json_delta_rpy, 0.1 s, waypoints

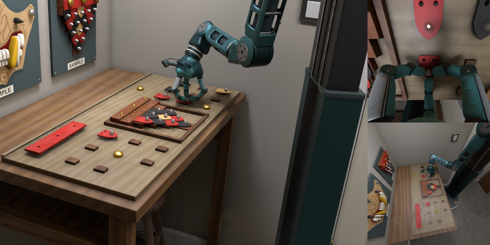R 291 -240 31, -1 0 -100, -79 -61 0, 18, tips 0 -17 136, 15 9 137, -15 9 136. Base. Camera 329 1295 601, -2 -92 -39, -100 -1 7

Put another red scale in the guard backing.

{"arm": {"position": {"x": 0.0, "y": -0.1, "z": -6.1}, "rotation": {"roll": -0.1, "pitch": -0.5, "yaw": 0.0}, "thumb": {"thumb_x": 0.0, "thumb_y": 0.5, "thumb_z": -0.9}, "index": {"index_x": -0.3, "index_y": -0.2, "index_z": -0.1}, "middle": {"middle_x": 0.9, "middle_y": -0.3, "middle_z": 0.1}}, "base": {"forward": 0.2, "left": 0.0, "turn_left": 0.1}}
